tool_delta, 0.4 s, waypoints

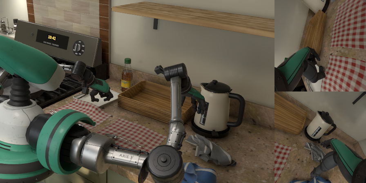R 214 539 985, -1 100 -1, 78 1 62, 96, tips 15 -12 123, 21 106 124, 4 106 125, -13 107 122, -28 104 102. L -148 642 1264, -10 93 35, -97 0 -26, 10, tips 17 -29 106, 18 -65 108, 6 -44 74, -10 -40 66, -22 -39 60. Base. Camera 1638, 2 42 91, 100 -4 0

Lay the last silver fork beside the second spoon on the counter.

R500500500 L391517556520498551499t500498500i500502499m500500500r499500500l500500500 B500500500
